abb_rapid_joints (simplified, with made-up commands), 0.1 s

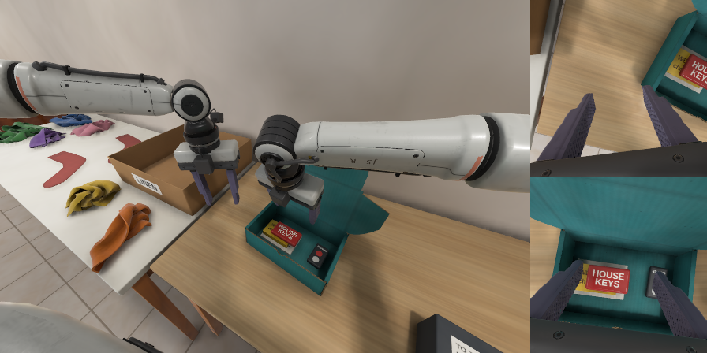R joints 106 -4 -99 87 -97 87 -74, 476 69 155, 39 -10 -92, -27 -96 -1, 94. L joints 129 55 -125 112 109 -77 68, 432 261 166, 5 -5 -100, 33 -94 7, 65. Torso joints 308. Base. Camera 151 31 510, 74 28 -61, 36 -93 0
T_ROB_R: MoveAbsJ [105.9,-3.8,-99.3,87.0,-96.6,86.8,-73.5], v10, fine, tool0;
T_ROB_R: g_MoveTo 93.7;
T_ROB_L: MoveAbsJ [129.1,54.7,-125.2,111.6,109.0,-76.6,68.1], v10, fine, tool0;
T_ROB_L: g_MoveTo 64.6;
Set_torso [308.0];
Set_base [0.0,0.0,0.0];

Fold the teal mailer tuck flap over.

T_ROB_R: MoveAbsJ [109.2,-0.6,-94.9,84.9,-90.5,90.8,-79.5], v300, fine, tool0;
T_ROB_R: g_MoveTo 53.7;
T_ROB_L: MoveAbsJ [126.9,51.4,-125.1,103.7,109.6,-74.3,72.2], v400, fine, tool0;
T_ROB_L: g_MoveTo 80.6;
